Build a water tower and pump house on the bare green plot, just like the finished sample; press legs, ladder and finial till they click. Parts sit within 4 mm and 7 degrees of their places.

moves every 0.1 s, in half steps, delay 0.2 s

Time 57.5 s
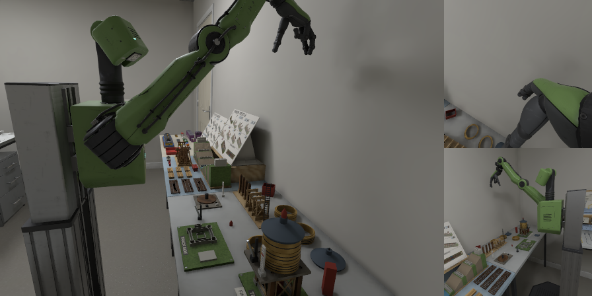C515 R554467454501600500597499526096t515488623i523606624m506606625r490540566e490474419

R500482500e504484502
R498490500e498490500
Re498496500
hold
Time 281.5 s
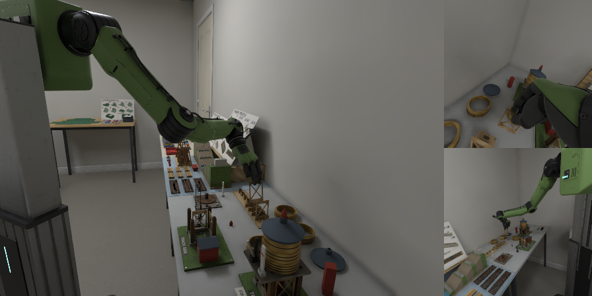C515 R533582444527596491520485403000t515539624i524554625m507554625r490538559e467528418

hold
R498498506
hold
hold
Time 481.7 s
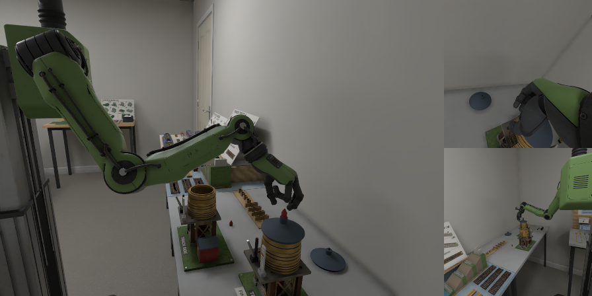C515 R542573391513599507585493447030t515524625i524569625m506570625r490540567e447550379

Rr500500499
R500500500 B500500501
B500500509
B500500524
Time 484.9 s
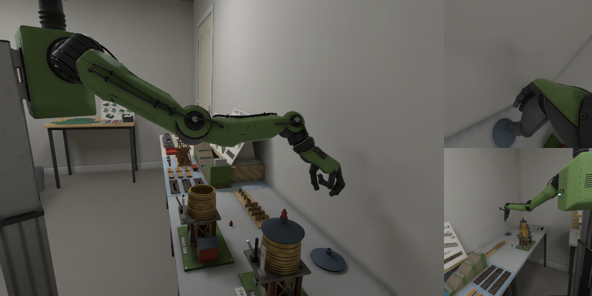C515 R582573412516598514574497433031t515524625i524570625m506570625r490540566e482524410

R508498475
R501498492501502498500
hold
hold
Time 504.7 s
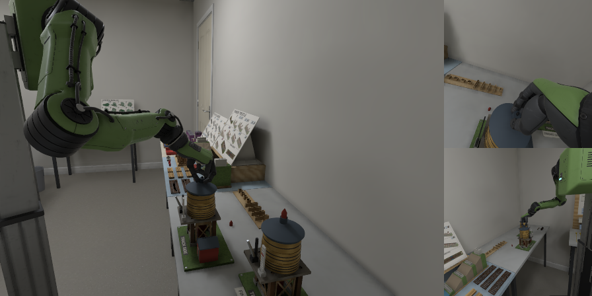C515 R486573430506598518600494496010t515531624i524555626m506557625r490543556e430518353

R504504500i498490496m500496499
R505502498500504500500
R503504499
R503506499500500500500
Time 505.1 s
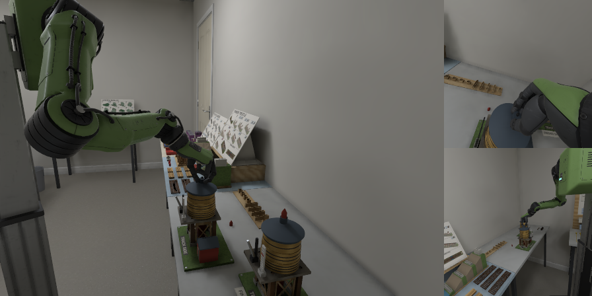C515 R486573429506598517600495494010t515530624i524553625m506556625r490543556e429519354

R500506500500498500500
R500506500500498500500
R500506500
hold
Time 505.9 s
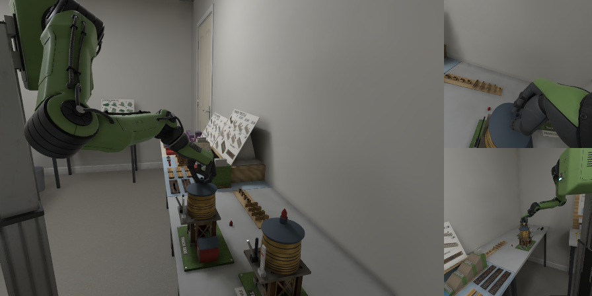C515 R486574430506598517600495495010t515529624i523553625m506555625r490543556e429519354

Rt500499500i501500500m500501500
Rt500498500i501502500m500503500
Rt500497500i500503500m500504500
Rt500496500i500504500m500505501
Rt500495500i500512500m500509500r500498504
Rt500499500i500511500m500508500r500499505
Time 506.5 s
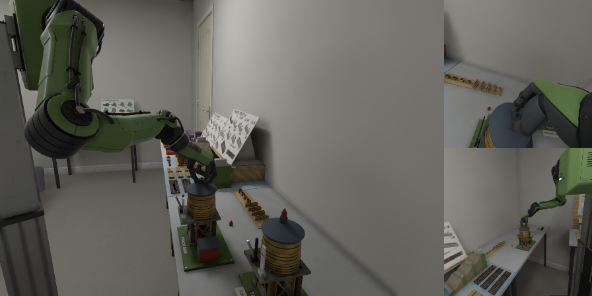C515 R486574429506598517600495495017t515525624i524556625m506558625r490543556e429519354

Rt500503500r500499505
Rr500499505
Ri499501500r500499504
R498490499r500499503
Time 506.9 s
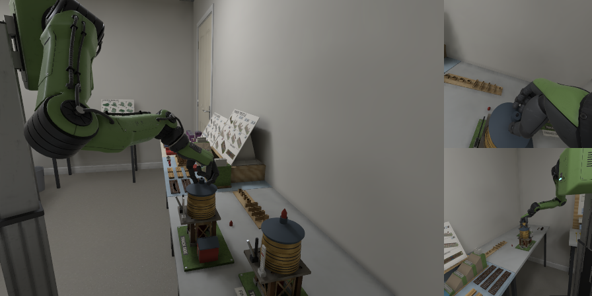C515 R486574429506598517600495495027t515525624i524567625m506567625r490541562e429519354

R498480499501500498500
R499474502499500497500r500500501
R499474502499500497500
R499474502499500497500
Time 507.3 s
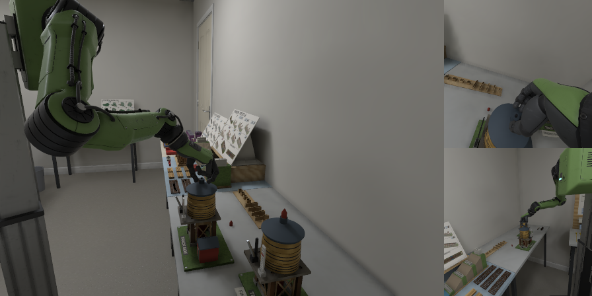C515 R486571429507598518600494495026t515526624i523568625m506567625r490540566e431517352

R500476500499500497500
R500484500499500497500
hold
hold
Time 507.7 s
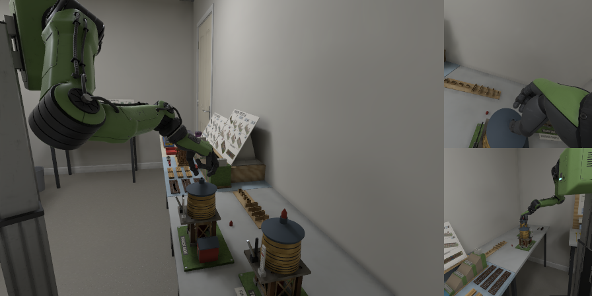C515 R486566429509598517600492495026t515526624i523568625m506567625r490540566e435513351

hold
Rt500499501i500502501
Rt499491502i499511502m500493496
Rt499478502i496524502m499481478
Rt500469499i496531498m500480463
Rt501472497i494525496m501489461
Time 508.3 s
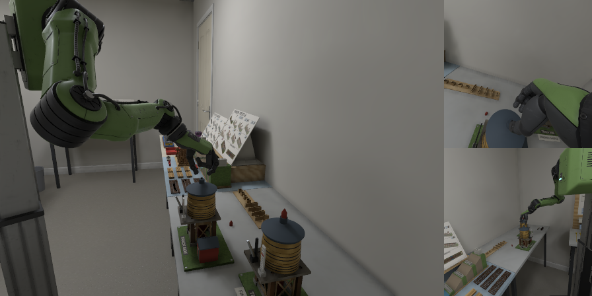C515 R486566429509598516600491495033t515520626i523576627m506562622r490540566e435513351

Ri495513496m501496474
Rm500499489
Rm500499495
hold
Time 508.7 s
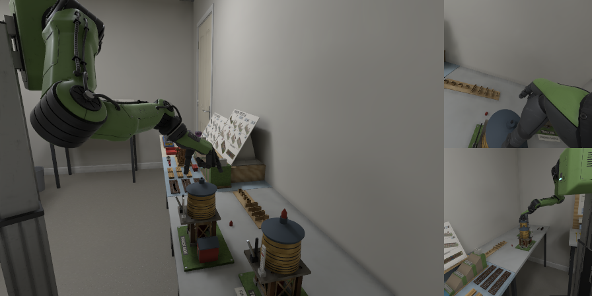C515 R486566429509598517600491495070t515489623i516605624m506544577r490540566e435513351

hold
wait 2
R506500485500508500500t500513501i500485502
R513502469502518501500t500517502i500481502
R522510453504526502500t500515501i500484501
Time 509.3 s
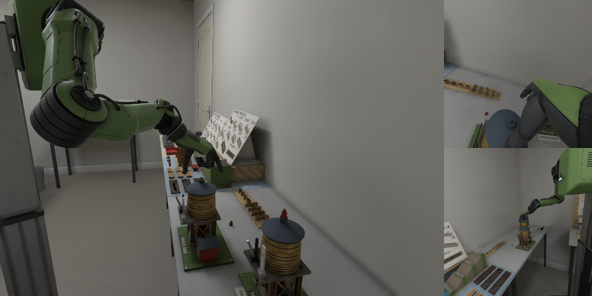C515 R486566429509598517599491495070t515489623i515604624m506544574r490540566e435512351

R529516445504532500500t500512500i500488500
R535522443504536500500t500511500i500488500
R536526446503540497500t500512500i500488500
R536530450502540496500t500511500i500488500
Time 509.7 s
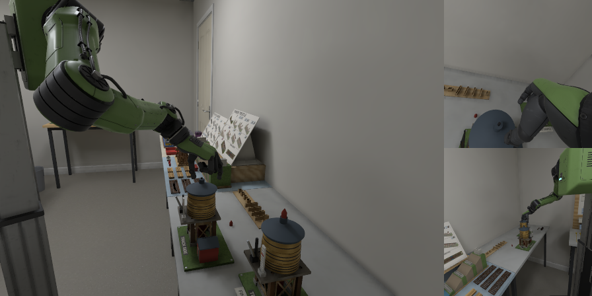C515 R491568419513598517596492474039t515509625i515582625m506544574r490540566e441503348

R534530456501538498500t500509500i500495500
R532530459498538499500t500501500
R533530462498540499500t500503499i500493499m500500499r500500499
R532528466497536501500t500503500i500498500m500500501r499500500
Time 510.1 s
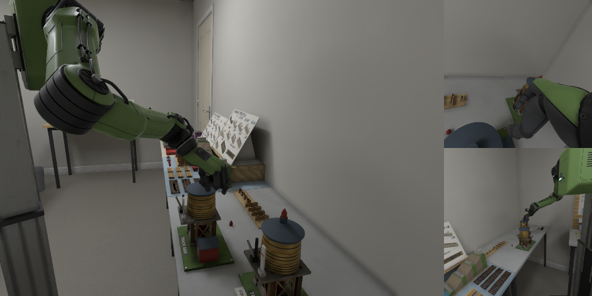C515 R499575409518597514585492448021t515521625i515570626m506544574r490540566e438511351

R528526470497532501500t500503499i500498499m500500501r499500500
R523518477497526501500t500507499i500494499m500500499r500500499
R516512483497518501500t500501500i500499500m500499500r501500500
Rt500504500i500496500m500500499r501500499
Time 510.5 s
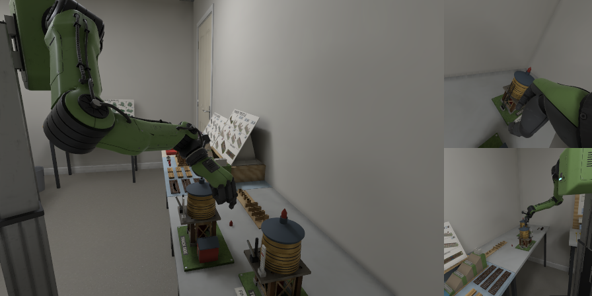C515 R505581402520598508569491428016t516524624i516567625m506544574r489540566e436520357

Rt499499501i499504501m500500501r500500501
hold
R500500500500502500500
R500500500t500499500i500501500
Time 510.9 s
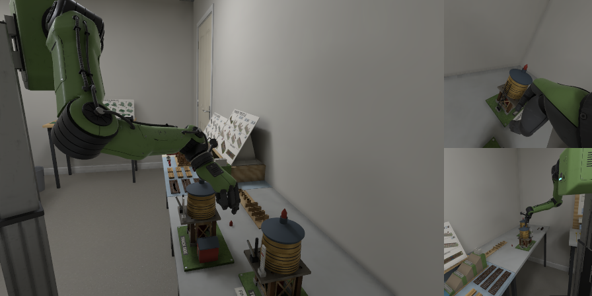C515 R507582400520598506565491424013t515527624i515566625m506543574r490540566e436521358

R500500500500500500500
B500500501
B500500508
B500500521
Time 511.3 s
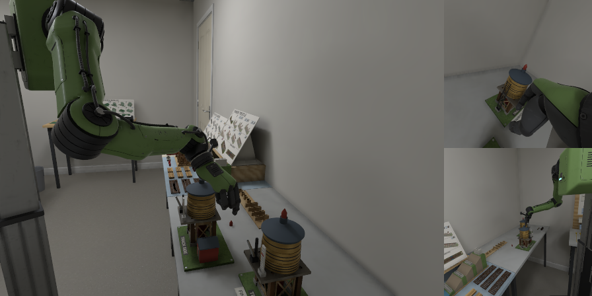C515 R507582400520598506564491424015t515525625i515568626m506543574r490540566e437521358

R501498503 B500500536
B500500550
R502500505 B500500561
B500500569
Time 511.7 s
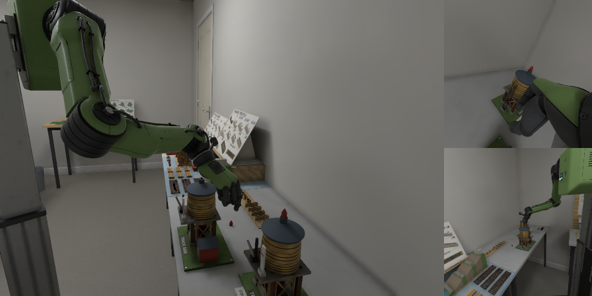C515 R510582413520598508571491431015t515525625i515568626m506543574r490540566e443521366

B500500573
B500500574
B500500574
B500500569
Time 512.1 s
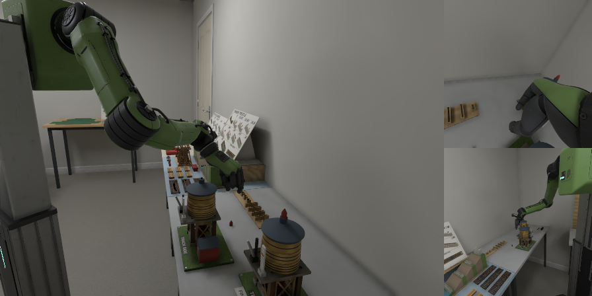C515 R511582445518598512584491447015t515525625i515568626m506543574r490540566e456521384

B500500562
B500500550
B500500537
B500500523
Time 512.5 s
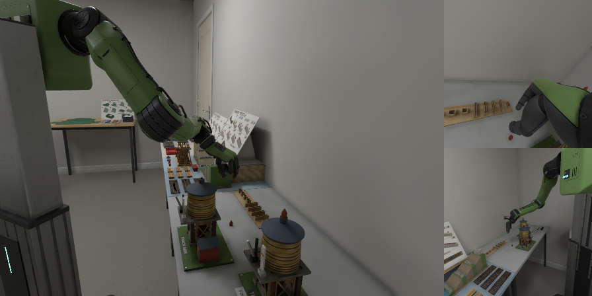C515 R507582472515598514593491464015t515525625i515568626m506543574r490540566e464521402

R499500496
hold
hold
hold
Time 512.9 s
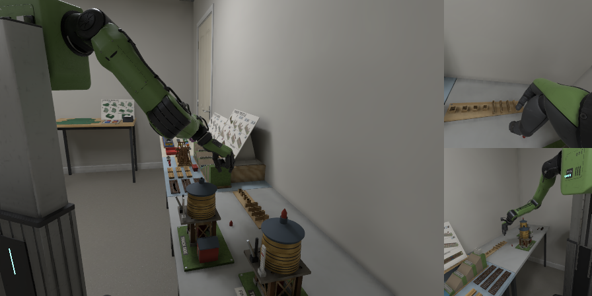C515 R505582477515598515594491468015t515525625i515568626m506543574r490540566e465521406

hold
R500502500
R501512492501508502500
R503524480501516502500
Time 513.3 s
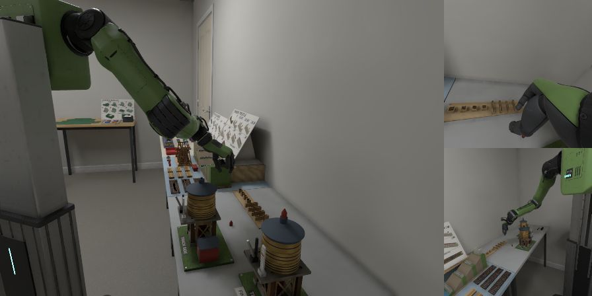C515 R505582477515598515594491467015t515525625i515568626m506543574r490540566e465521406

R506536471500524503500
R508546464501530504500
R509554458501534504500
R509558456500536503500
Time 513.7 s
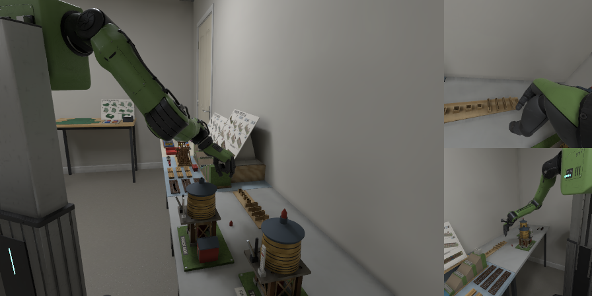C515 R506588472515598514589493455015t515525625i515568626m506543574r490540566e462524407

R510558457500536503500
R510560457498536501500
R510562457498536501500
R509562458497536502500
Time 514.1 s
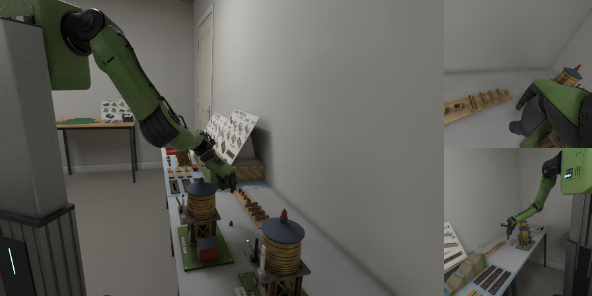C515 R508601463516598510575495434015t515525625i515568626m506543574r490540566e458530410

R510556463496534501500
R509550468496530501500
R506538475497522500500
R504526482498516501500
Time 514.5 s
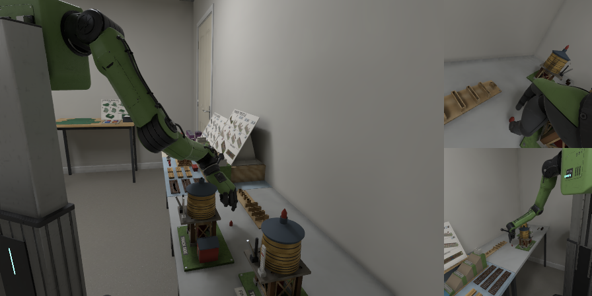C515 R510614455516599504555494417015t515525625i515568626m506543574r490540566e455535418

R503514490500508500500
hold
R500498500500500500500
R500498500
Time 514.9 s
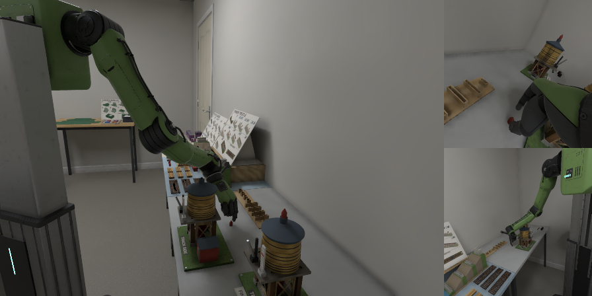C515 R511619451516599501547493412015t515525625i515568626m506543574r490540566e454536421

hold
hold
R500498500500502500500
hold
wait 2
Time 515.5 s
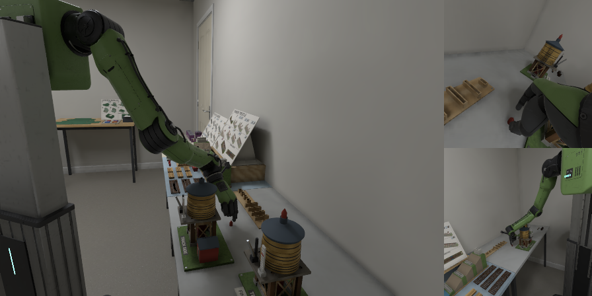C515 R511619451517599501546493411015t515525625i515568626m506543574r490540566e454536421

R500502500501492502500
R500504500504486502500
R499504498504484502500
R500504500504484502500
R502506499
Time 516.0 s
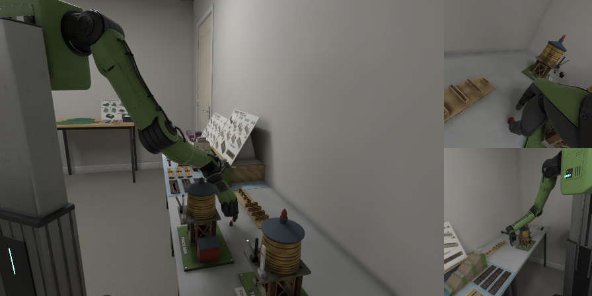C515 R511619451515599504553495415015t515525625i515568626m506543574r490540566e454536419

R502512499501500502500
R500520503501510502500
R500526503500516503500
R498524501498518501500
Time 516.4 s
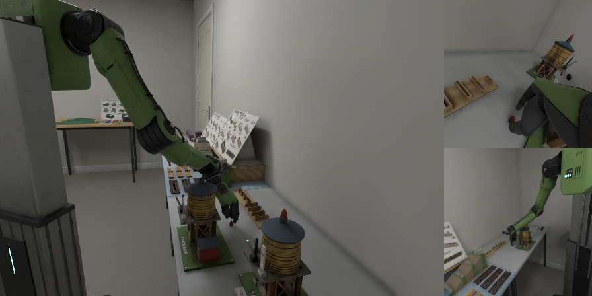C515 R512621451514599505555497417015t515525625i515568626m506543574r490540566e453536420

R500518500500514500500
R500510500500508500500
hold
hold
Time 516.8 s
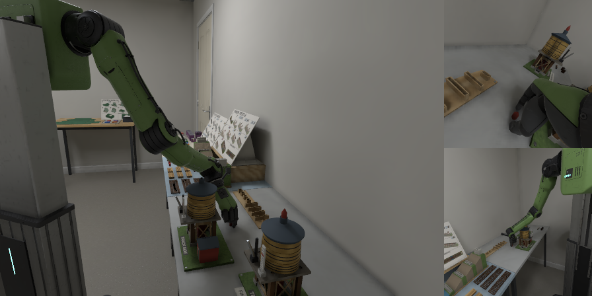C515 R511625452514599504545497411014t514527624i515568626m506543574r490540566e453538426

hold
Rt501502501i500495500
Rt501503501i500494500
Ri500494500
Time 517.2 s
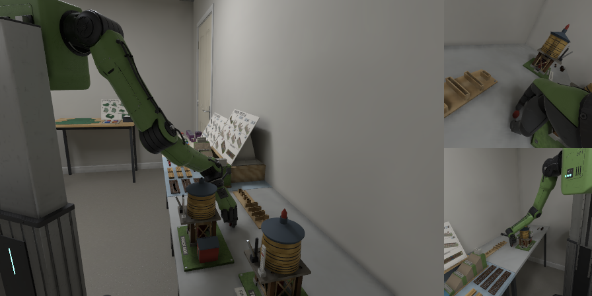C515 R511626452514599504545497411012t514528624i515568626m506543574r490540566e453538426

R503504490t501503500i501494500
Rt501504500i501494500
Rt501504500i501494500
Rt501504500i500494500
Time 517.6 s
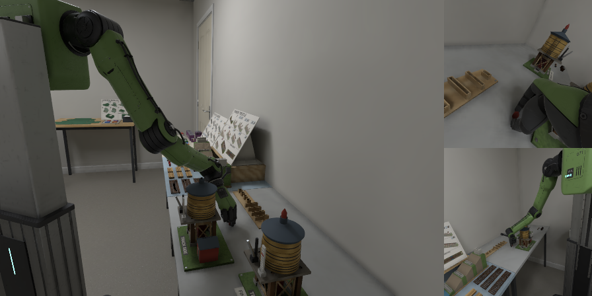C515 R511625453514599504545498411005t514531624i516560626m506543574r490540566e453538426

Rt501502500i500497499
Rt502506498i501493497m500500498r500500498
Ri501494497m500500497r500500497
Rt502508498i501493498m500500497r500500497
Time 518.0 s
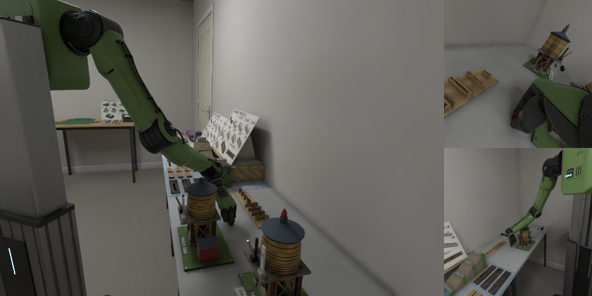C515 R511625453514599504545498411003t514531624i516556626m506543574r490540566e453538427

Ri501494499m500500497r500500497
Rm500500497r500500497
hold
Ri501494498m500500497r500501498
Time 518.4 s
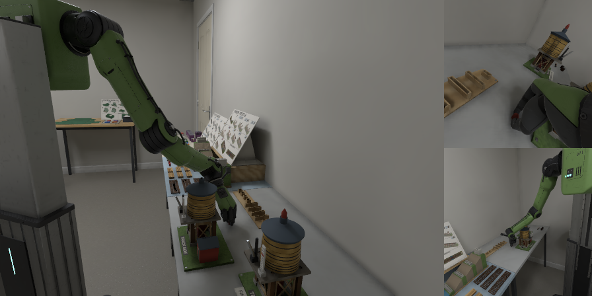C515 R511626453514599504545498411003t514531624i516555626m506543569r490540561e453538427

R503502488
R503488488496500498500
R504474489495500496500
R505462496495500496500t501506499i501495498
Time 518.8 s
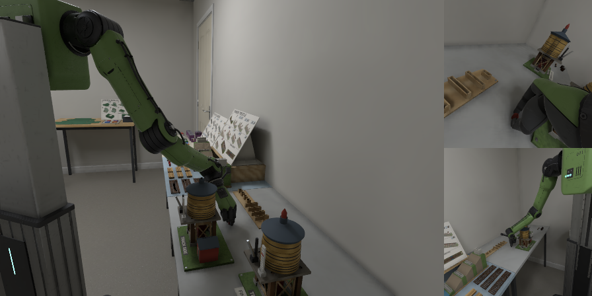C515 R511625453514599504545497411003t514531624i516555626m506544567r490541560e453538426

R497460502493498498500t500505499
R491460512494492499500m500500501
R486466521497484502500t500506499r500500501
R478470531500476507500t501506499
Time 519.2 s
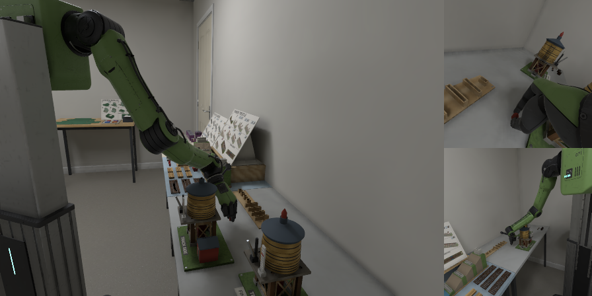C515 R511618452516599500546493412003t514532624i517556626m506544567r490541559e454536421

R472470539502470509500
R466468545503466510500
R463466548503464510500
R462466549504464509500
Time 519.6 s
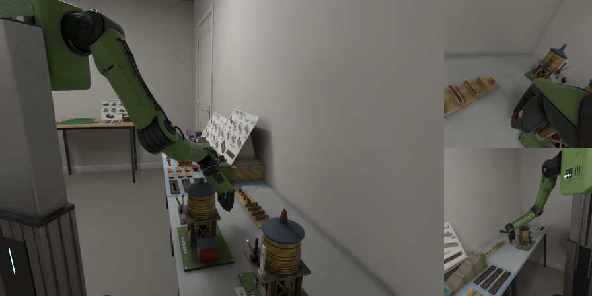C515 R506611459511599503562496422002t514532625i517556626m506544568r490541560e454535417

R464466549503464508500
R464466549503464508500
R462466549503462508500
R460466550503462508500
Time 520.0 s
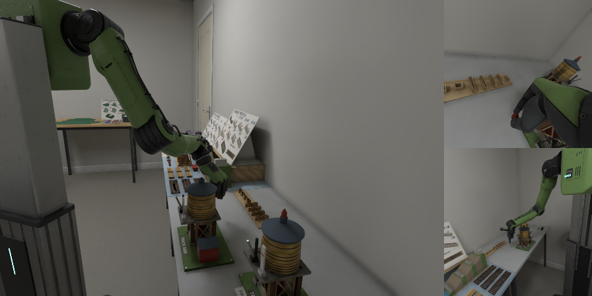C515 R498604470503600507581502441002t514532625i517556626m506544568r490541560e453534413

R460466550505462506500
R460466550504462505500
R458466551504462505500
R458466551504464505500
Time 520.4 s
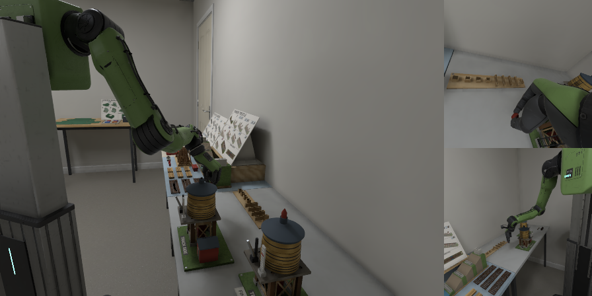C515 R489596480496600509594507466002t514532625i517556626m506544568r490541560e452535412

R457466550502464503500
R457466550504462502500
R456466551504462502500
R456466551504462502500
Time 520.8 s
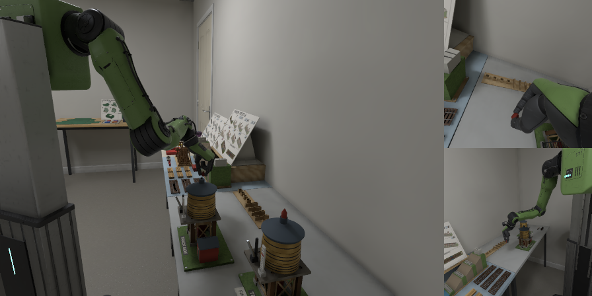C515 R481589490491599509599510493002t514532625i517556626m506544568r490541560e450537414

R456466551504462499500
R454466549506462498500
R453466550506462498500
R453466550506462498500
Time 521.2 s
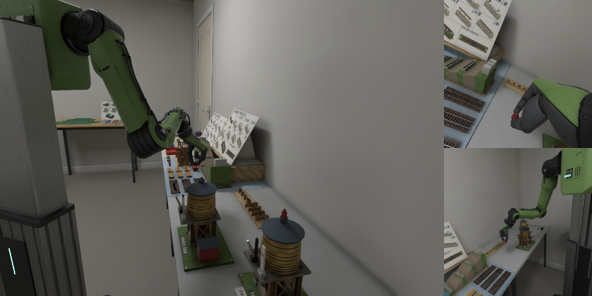C515 R470580502488599509596509525002t514532625i517556626m506544568r490541560e446540418

R453466550505462496500
R452466549506464495500
R452466549506464495500
R454468545506466495500
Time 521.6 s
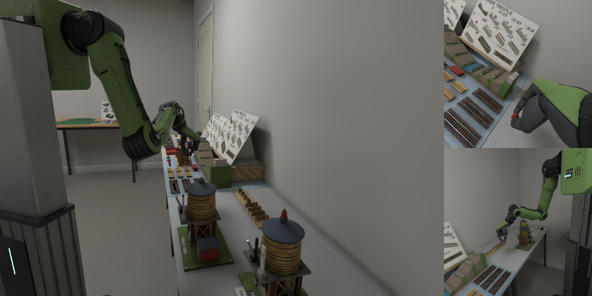C515 R460573513488599510586505551002t514532625i517556626m506544568r490541560e439544424

R458470541505470494500
R467478532505476494500
R475486524505484496500
R487494512502492499500
